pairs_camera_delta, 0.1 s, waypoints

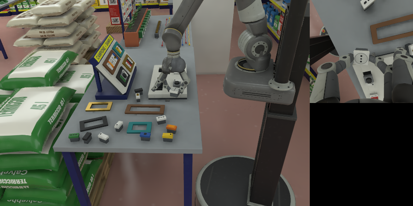R 100 -73 1320, 7 85 52, -91 -16 38, 39, tips 0 -33 176, 30 103 173, 0 29 178, -30 103 173. Base. Camera 773, -7 -83 -55

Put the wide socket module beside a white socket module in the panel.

position x=-18 y=-13 z=+23 rotation rx=-0.1 ry=-3.6 rz=-1.7 grip=-14 thumb thumb_x=+0 thumb_y=+15 thumb_z=-4 index index_x=+0 index_y=+6 index_z=-4 middle middle_x=+0 middle_y=-24 middle_z=-8 ring ring_x=+0 ring_y=+0 ring_z=-1 | base forward=+0 left=+0 turn_left=+0.0
